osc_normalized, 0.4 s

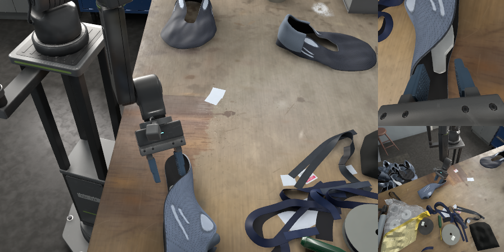R 354 -225 54, 43 -58 -69, -82 -57 -4, 44. Camera 546 -694 723, -21 66 -72, 96 30 0

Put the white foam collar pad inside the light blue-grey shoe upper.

[-0.038, 0.074, 0.418, 0.232, 0.185, 0.002, -0.20]
